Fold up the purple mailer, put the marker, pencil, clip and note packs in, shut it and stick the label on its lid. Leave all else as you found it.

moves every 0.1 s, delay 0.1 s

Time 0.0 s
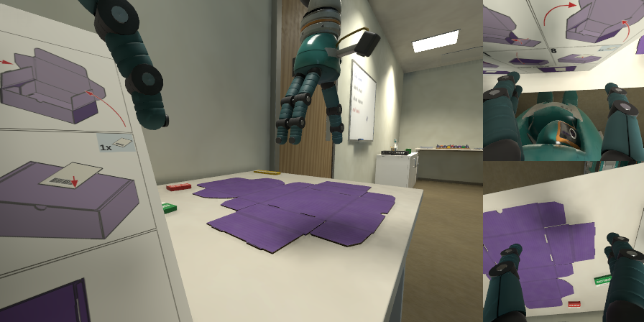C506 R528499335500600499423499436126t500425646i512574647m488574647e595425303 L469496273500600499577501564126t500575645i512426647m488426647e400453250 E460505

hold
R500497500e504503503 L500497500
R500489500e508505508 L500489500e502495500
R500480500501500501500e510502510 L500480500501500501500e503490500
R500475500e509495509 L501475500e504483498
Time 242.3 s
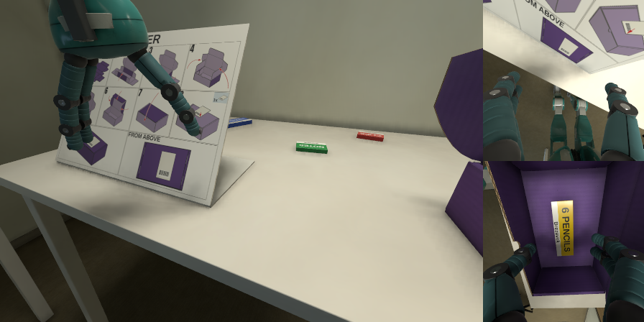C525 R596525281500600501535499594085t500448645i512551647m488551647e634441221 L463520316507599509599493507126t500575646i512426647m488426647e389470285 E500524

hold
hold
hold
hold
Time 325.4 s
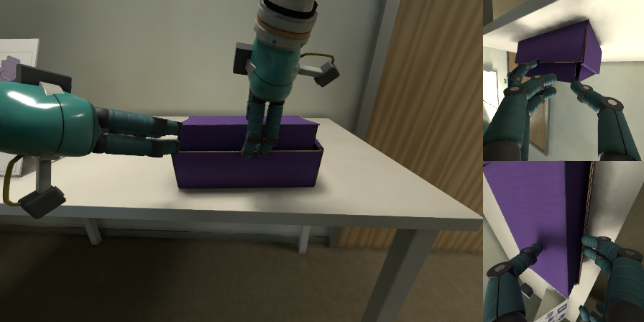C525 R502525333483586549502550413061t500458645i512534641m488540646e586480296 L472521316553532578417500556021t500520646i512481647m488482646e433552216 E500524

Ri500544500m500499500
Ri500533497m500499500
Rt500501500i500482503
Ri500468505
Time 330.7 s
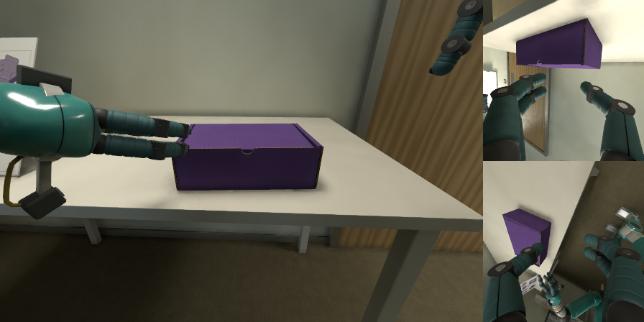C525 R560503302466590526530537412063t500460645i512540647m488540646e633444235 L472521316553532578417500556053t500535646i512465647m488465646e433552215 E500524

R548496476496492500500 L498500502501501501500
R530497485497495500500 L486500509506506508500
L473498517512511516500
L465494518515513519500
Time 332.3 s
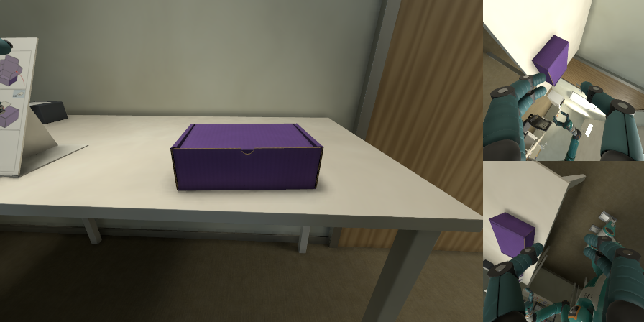C525 R579502293464591518539533414063t500460645i512540647m488540646e629431215 L428503312570538561503413550053t500535646i512465647m488465646e376523216 E500524

hold
L500500500
L501500500500500500500
hold
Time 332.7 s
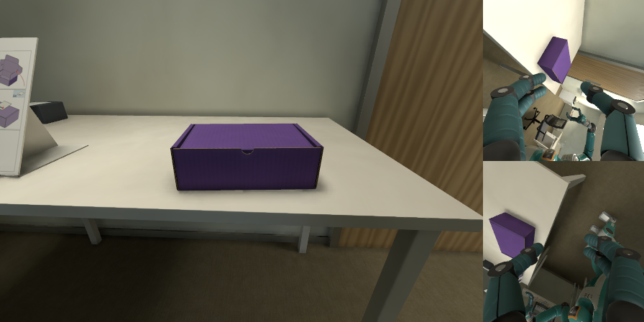C525 R579502293464591518539532414063t500460645i512540647m488540646e629431215 L422499307570541559519410539053t500535646i512465647m488465646e374521215 E500524

hold
R501500500
R501500499 L500501499
hold
hold
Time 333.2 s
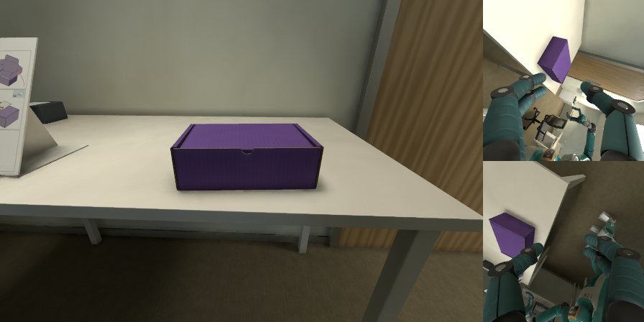C525 R579502292464591518539532414063t500460645i512540647m488540646e629431215 L423499307570541559519410539053t500535646i512465647m488465646e374521214 E500524

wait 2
B500501500
B501503500
B501505500
B501506500
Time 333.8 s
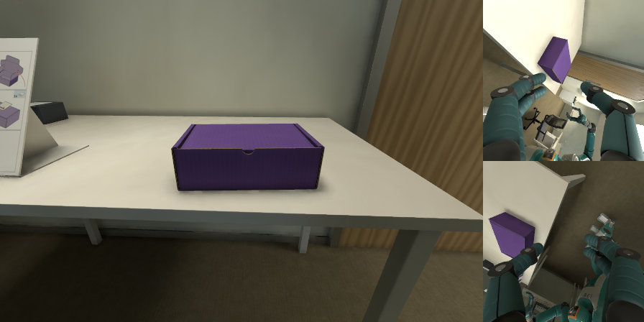C525 R579502292464591518539533414063t500460645i512540647m488540646e629431215 L423499307570541559519410539053t500535646i512465647m488465646e374521214 E500524

B502508500
B503510500
B503512500
B503514500
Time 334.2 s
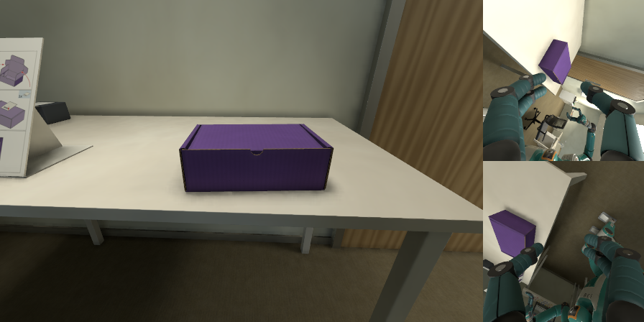C525 R579502292464591518539533414063t500460645i512540647m488540646e629431214 L423499307570541559519410539053t500535646i512465647m488465646e375521214 E500524

B504516500
B504518500
B504520501
B505521501
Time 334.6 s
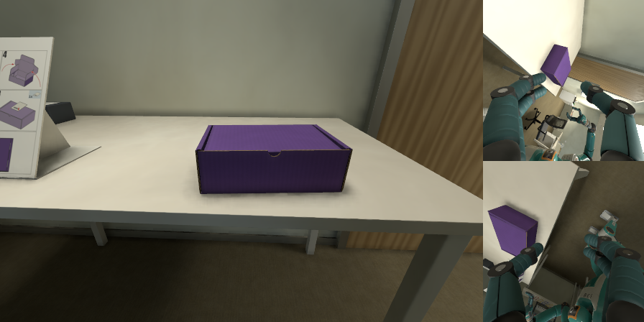C525 R579502292464591518539533414063t500460645i512540647m488540646e629431215 L423499307570541559519410539053t500535646i512465647m488465646e374521214 E500524

B505522500
B506524500
B506526500
B506527500
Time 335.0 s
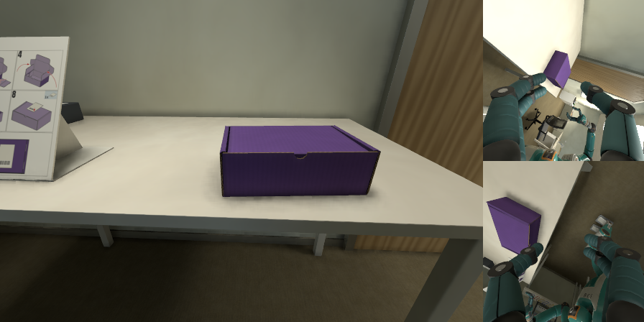C525 R579502292464591518539533414063t500460645i512540647m488540646e630431214 L423499307570541559519410539053t500535646i512465647m488465646e375521214 E500524

B507528500
R500500500 B507529501
B507531501
B508532500
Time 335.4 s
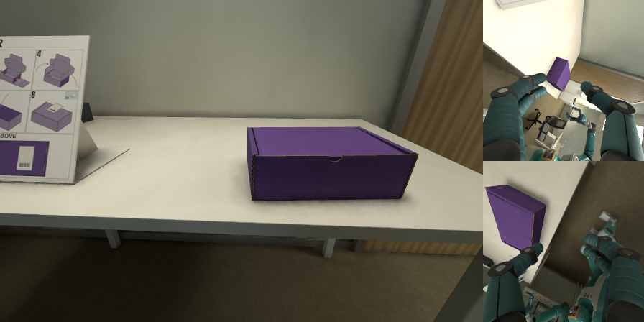C525 R579502292464591518539533414063t500460645i512540647m488540646e629431215 L423499307570541559519410539053t500535646i512465647m488465646e374521214 E500524

B508534500
B508535500
B508535500
B508536501
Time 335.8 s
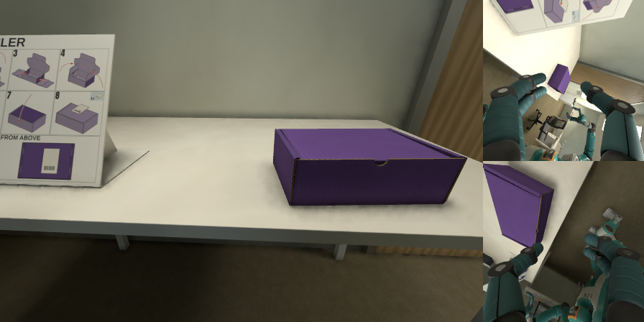C525 R579502292464591518539533414063t500460645i512540647m488540646e631431214 L423499307570541559519410539053t500535646i512465647m488465646e376521214 E500524

B509537501
B509538500
B509538500
B509538501
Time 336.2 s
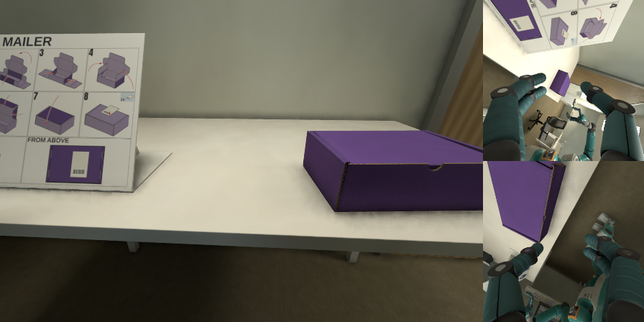C525 R579502292464591518539532414063t500460645i512540647m488540646e631431214 L423499307570541559519410539053t500535646i512465647m488465646e376521214 E500524

B509539501
B509540500
B509540500
B510540500
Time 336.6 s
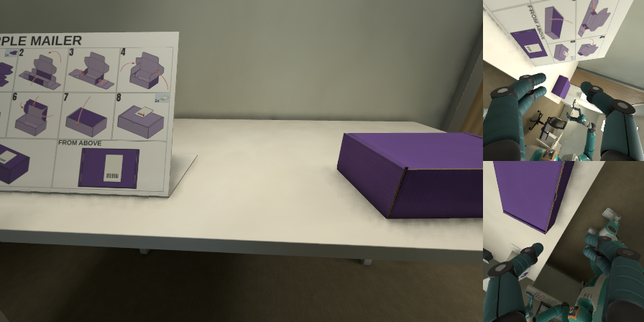C525 R579502292464591518539533414063t500460645i512540647m488540646e629431215 L423499307570541559519410539053t500535646i512465647m488465646e374521214 E500524

B510540501
B509541501
B509540500
B509540500
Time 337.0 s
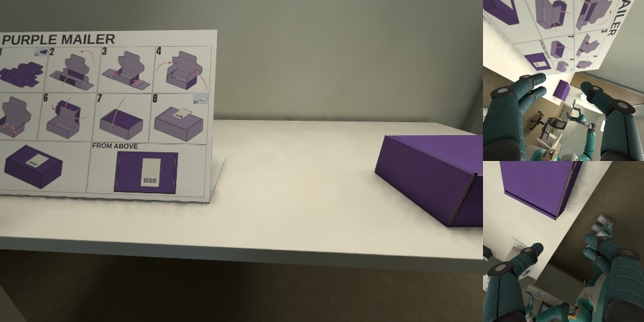C525 R579502292464591518539532414063t500460645i512540647m488540646e631431214 L423499307570541559519410539053t500535646i512465647m488465646e376521214 E500524

B509540501
B510540501
B510538500
B509538500
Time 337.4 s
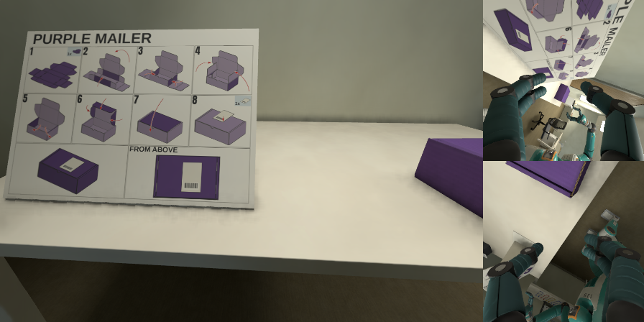C525 R579502292464591518539533414063t500460645i512540647m488540646e629431215 L423499307570541559519410539053t500535646i512465647m488465646e374521214 E500524

B508538500
B508537501
B509536501
B509535500
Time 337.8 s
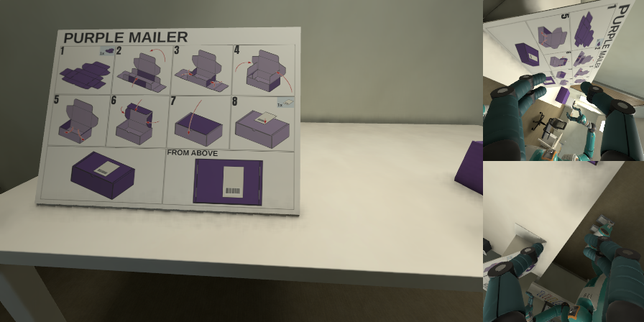C525 R579501292464591518539533414063t500460645i512540647m488540646e631431214 L423499307570540559519410539053t500535646i512465647m488465646e376521214 E500524

B508535500
B508533500
B507532500
B507531500
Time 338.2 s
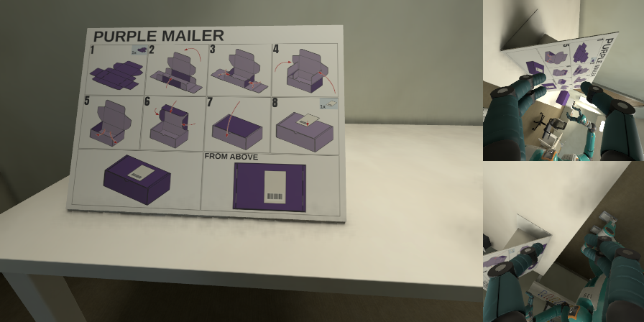C525 R579501292464591518539533414063t500460645i512540647m488540646e631431214 L423499307570540559519410539053t500535646i512465647m488465646e376521214 E500524

B507530501
B507528501
B506527500
B506526500
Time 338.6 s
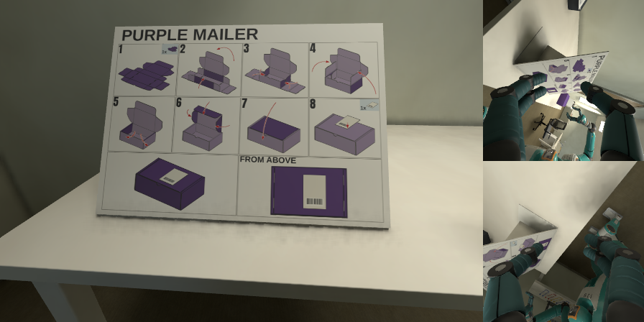C525 R579502292464591518539532414063t500460645i512540647m488540646e629431215 L423499307570541559519410539053t500535646i512465647m488465646e374521214 E500524

B506524500
B505522500
B505521500
B505519501
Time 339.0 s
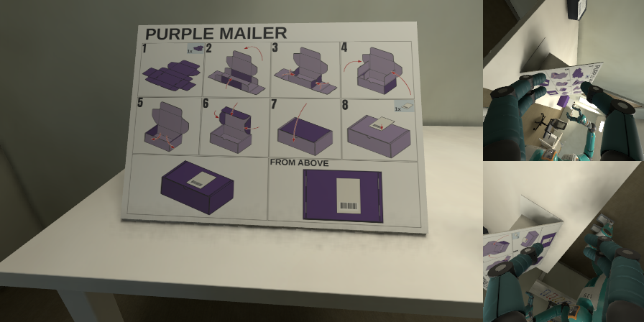C525 R579502292464591518539532414063t500460645i512540647m488540646e630431214 L423499307570541558519410539053t500535646i512465647m488465646e375521214 E500524

B504517501
B503516500
B503514500
B503512500
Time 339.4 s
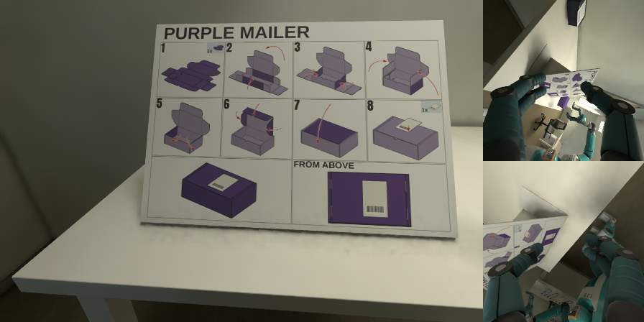C525 R579502292464591518539532414063t500460645i512540647m488540646e629431214 L423499307570541559519410539053t500535646i512465647m488465646e374521214 E500524

B503510500
B502509500
B501507500
B501504500
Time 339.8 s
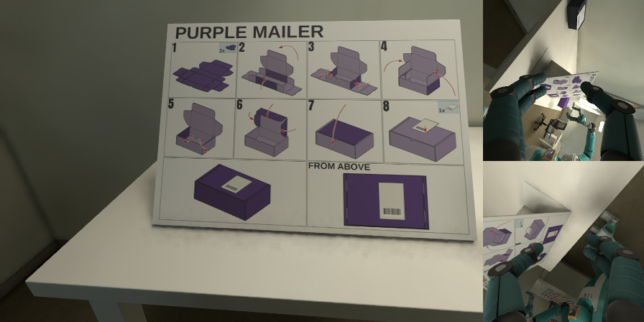C525 R579502292464591518539532414063t500460645i512540647m488540646e629431214 L423499307570541559519410539053t500535646i512465647m488465646e374521214 E500524

B501502500
hold
hold
hold
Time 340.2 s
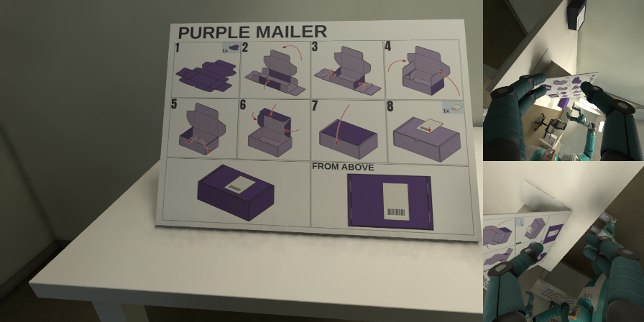C525 R579502292464591518539532414063t500460645i512540647m488540646e629431215 L423499307570541559519410539053t500535646i512465647m488465646e374521214 E500524

L508503522500497500500
L517506544499495500500
L522507552499494500500
L522507552499494501500e506498546
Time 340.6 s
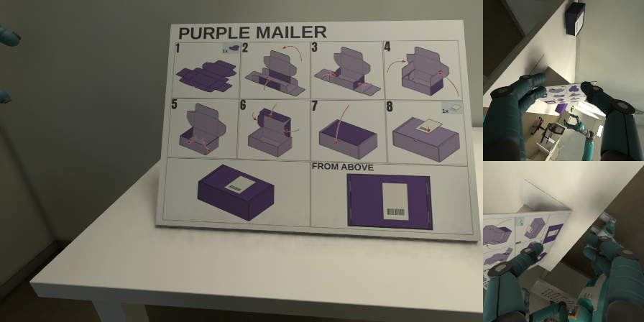C525 R579502292464591518539532414063t500460645i512540647m488540646e629431215 L427501319567541561517410541053t500535646i512465647m488465646e374521222 E500524

L523507551499494501500
L525506550499493500500
L527507549499493500500
L528507549499494500500
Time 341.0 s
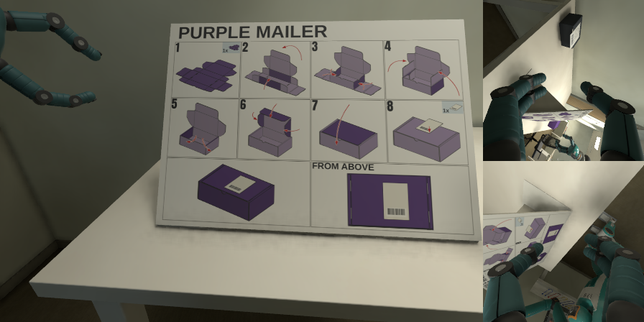C525 R579501292464591518539532414063t500460645i512540647m488540646e629431215 L438504341561543566514411544053t500535646i512465647m488465646e378520242 E500524

L530507548499494500500
L531507547499493501500e533502542
L533508546499493501500
L534508545499494500500
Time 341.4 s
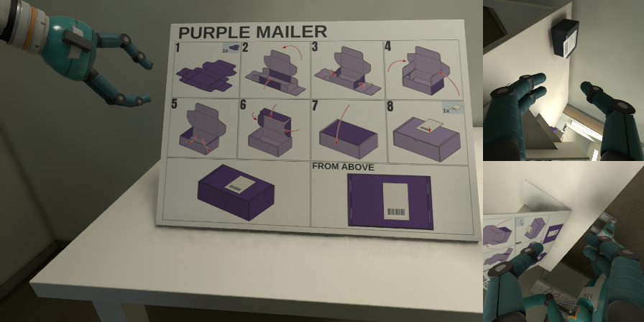C525 R579501292464592518539532414063t500460645i512540647m488540646e629431215 L450508362555544571510412547053t500535646i512465647m488465646e389520260 E500524

L535507544499494500500
L536507543499493501500
L538508542499493501500
L537507538499494500500
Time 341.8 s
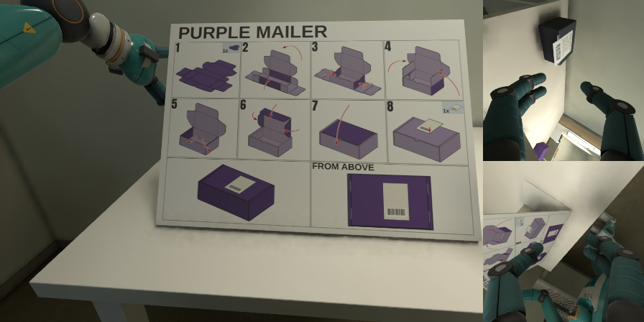C525 R579501292464592518539532414063t500460645i512540647m488540646e629431215 L464511379549546574507413549053t500535646i512465647m488465646e406518276 E500524

L524504523499496500500
L508501507
hold
hold
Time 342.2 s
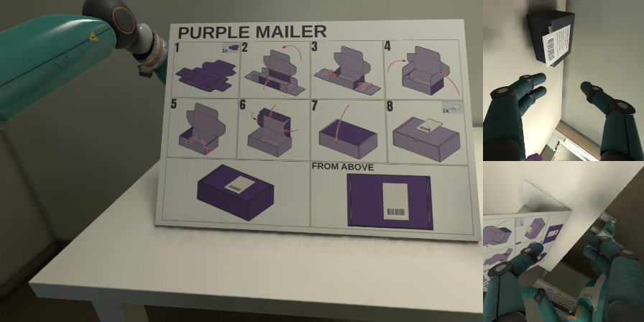C525 R579502292464591518539532414063t500460645i512540647m488540646e629431215 L473513390544547576505414550053t500535646i512465647m488465646e417515284 E500524

L499519506504500500500t500495500i500504500m500504500
L499538512508499499500t500494500i500505500m500505500
L499543514509499499500i500505500m500505500
L500535515509500499500t500494500i500505500m500505500
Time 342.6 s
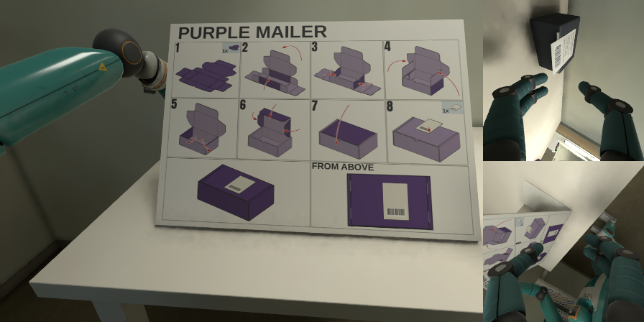C525 R579502292464591518539532414063t500460645i512540647m488540646e629431215 L473523393544541580504410544045t500531646i512469647m488469647e418518281 E500524

L502526516507500499500t500494500i500505500m500505500
L502517517505500500500t500494500i500506500m500505500
L502507518503500500500t500494500i500506500m500505500
L501503517t500494500i500506500m500505500
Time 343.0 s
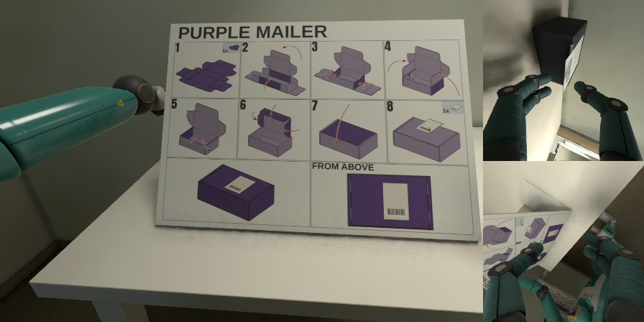C525 R579501292464591518539533414063t500460645i512540647m488540646e629431215 L474533400545532583503406535033t500525646i512475647m488474646e422520281 E500524

L501500513t500494500i500506500m500505500
L500500508t500494500i500506500m500505500
Lt500494500i500506500m500505500
L500500501t500494500i500506500m500505500
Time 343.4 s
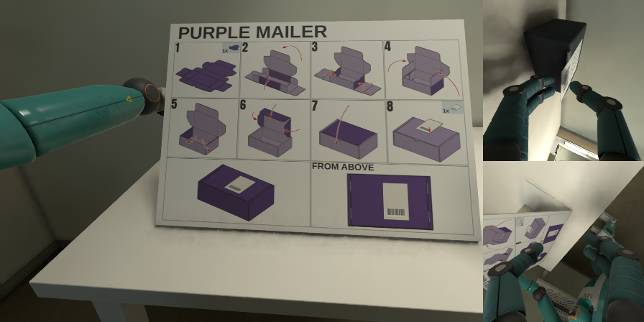C525 R579502292464591518539532414063t500460645i512540647m488540646e629431215 L474533405545532584503406534020t500517646i512481647m488480647e425515285 E500524

Lt500494500i500506500m500505500
Lt500494500i500506500m500505500
Lt500494500i500506500m500505500
Lt500494500i500506500m500505500
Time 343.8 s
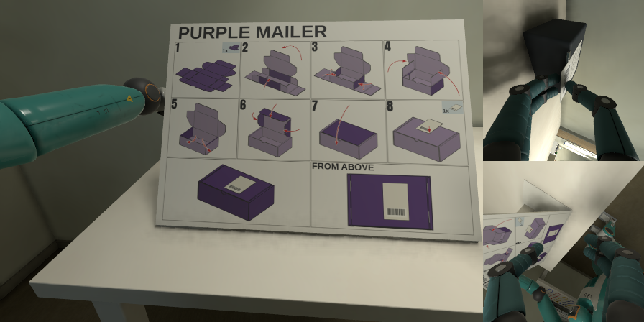C525 R579502292464591518539532414063t500460645i512540647m488540646e629431215 L474533406545532584503406534006t500510646i512488647m488485647e425515286 E500524

Li500506500m500505500
L500500500t500499499i500505499m500505500
Lm500505500
Li500501499m500503500
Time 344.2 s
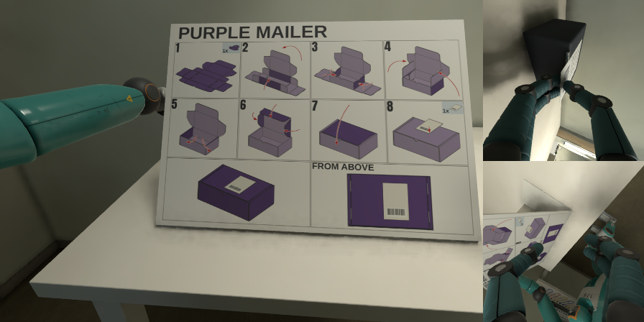C525 R579502292464591518539532414063t500460645i512540647m488540646e629431215 L474533405545532584503406534000t500508646i512493647m488490647e425515286 E500524

Lt500493498i500503499m500502499
Lt500489496i500505498m500503498
Lt500487495i500508497m500506497
L500498498t500489495m500508496
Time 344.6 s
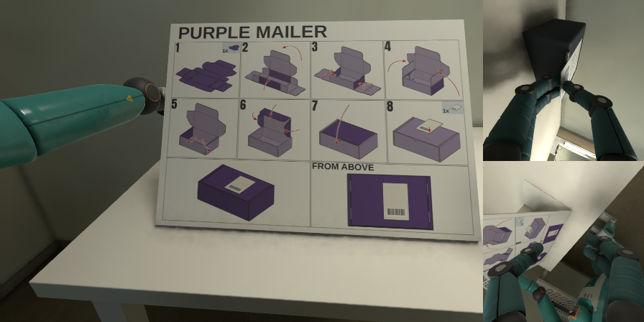C525 R579502292464591518539532414063t500460645i512540647m488540646e629431215 L474533406545532584503406534000t500506646i512494647m488490647e425515286 E500524

L499494495
L499490490500500500500i500509496
L499484486m500506497
L498476485
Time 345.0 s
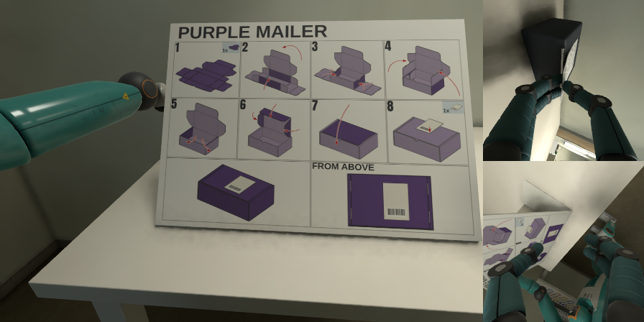C525 R579502292464591518539532414063t500460645i512540647m488540646e629431215 L474530403544532584503406534000t500506646i512494647m488492646e424516284 E500524

L499470485
L499466486498500500500
L496464486497500500500
L481471483497502500500
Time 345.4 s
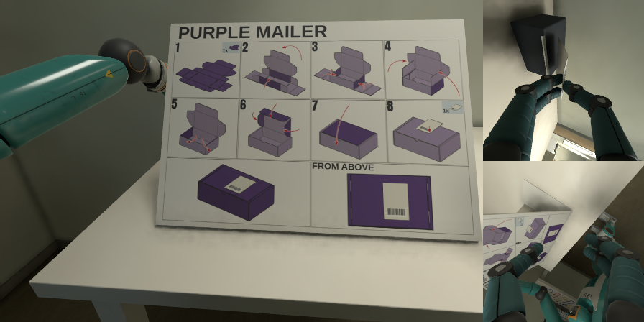C525 R579502292464591518539533414063t500460645i512540647m488540646e629431215 L473518397544533583503406535000t500506646i512494647m488491646e419518282 E500524

L465482479498504500500
L459488475499505500500
L461489472499506500500
L463489469499506501500
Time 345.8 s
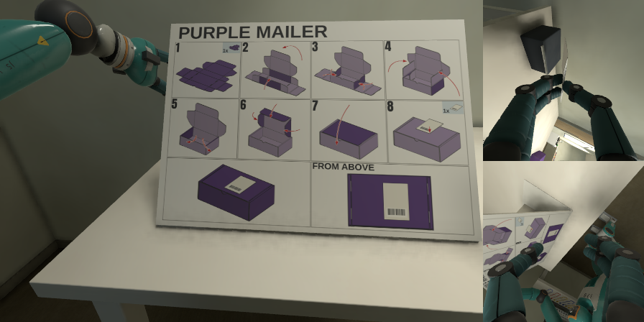C525 R579501292464591518539533414063t500460645i512540647m488540646e629431215 L459508386549536580505408538000t500506646i512494647m488491646e406516277 E500524

L465490467499505500500
L467492464499505500500e468500471
L469493462499505500500
L471493461500505500500
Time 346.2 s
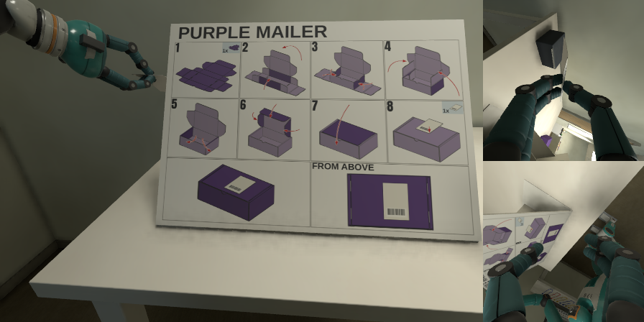C525 R579502292464591518539533414063t500460645i512540647m488540646e629431215 L444504371554537575509408539000t500506646i512494647m488491646e390515266 E500524

L472493460500505500500
L474494458499505500500
L477495457499505500500
L480496456499505501500e483499462
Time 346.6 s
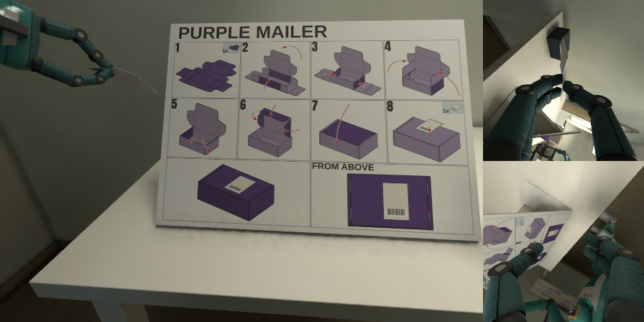C525 R579501292464591518539533414063t500460645i512540647m488540646e629431215 L433501355559538571511409539000t500506646i512494647m488491646e377514250 E500524

L482496455499505500500e487500462
L484497454499506500500e489501461
L486498453499506500500e491502461
L489498452499505500500e495503461
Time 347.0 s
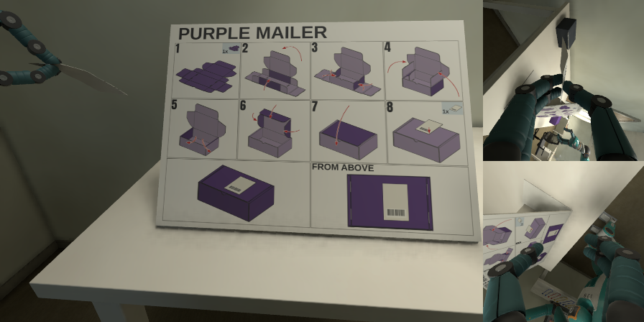C525 R579502292464591518539533414063t500460645i512540647m488540646e629431215 L425500332565539565515409539000t500506646i512494647m488491646e371513233 E500524

L492499451499505500500e499505460
L496499451499505500500e502505461
L499500455499504500500e504506464
L500500473499503500500
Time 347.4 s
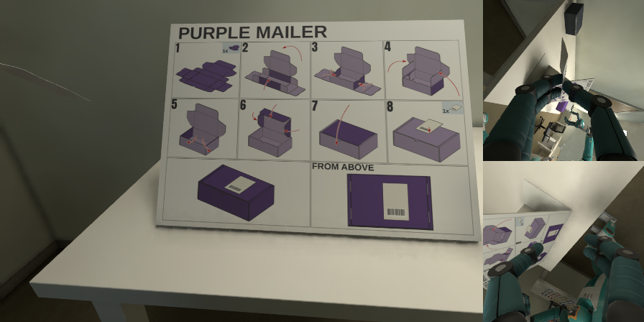C525 R579502292464591518539533414063t500460645i512540647m488540646e629431215 L423499310569540560519410539000t500506646i512494647m488491646e370515215 E500524

L500501491
hold
hold
hold
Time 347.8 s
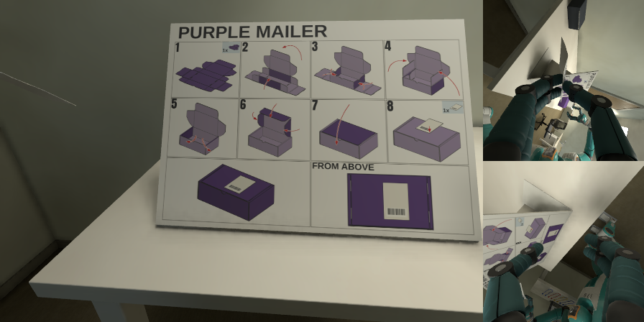C525 R579501292464591518539532414063t500460645i512540647m488540646e629431214 L423499305570541558519410539000t500506646i512494647m488491646e370516210 E500524

hold
hold
B500499500
B499497501
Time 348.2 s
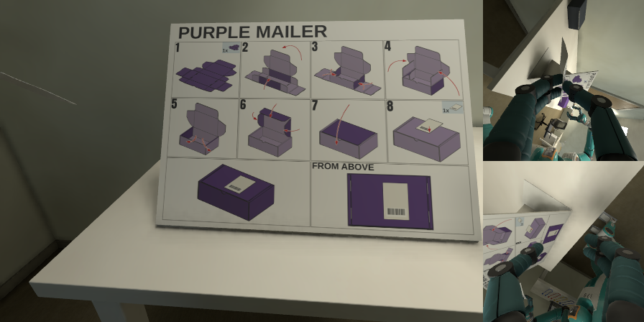C525 R579501292464591518539532414063t500460645i512540647m488540646e629431215 L423499305570541558519410539000t500506646i512494647m488491646e370516210 E500524

B498496501
B498494501
Lt500491496i500510495m500506498 B498493502
B498492503
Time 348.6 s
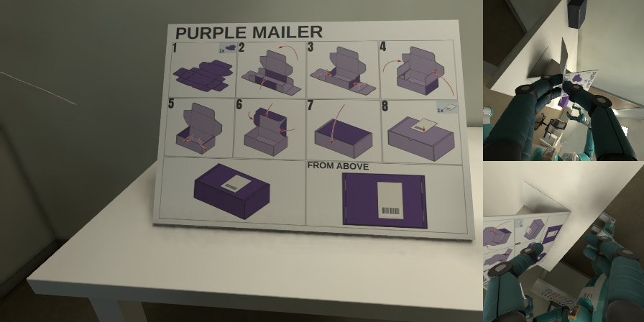C525 R579501292464591518539533414063t500460645i512540647m488540646e629431215 L423499306570541558519410539000t500506646i512494647m488491646e370516210 E500524

B497491503
B496489503
B496487503
B496486503
